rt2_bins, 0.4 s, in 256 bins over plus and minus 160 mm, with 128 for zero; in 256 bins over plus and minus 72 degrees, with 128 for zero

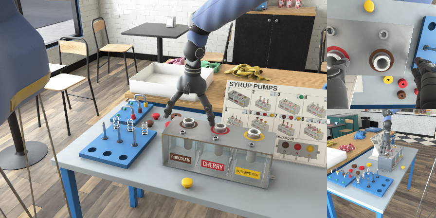R 542 -483 184, 0 5 -100, 14 99 5, 152, tips 0 -91 177, 15 91 178, -15 90 178. Base. Camera -485 -648 727, 87 23 -44, 24 -97 -2

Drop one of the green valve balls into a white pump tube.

0 140 149 163 128 128 116 45 128 141 129 128 114 128 128 114 128 128 128 128
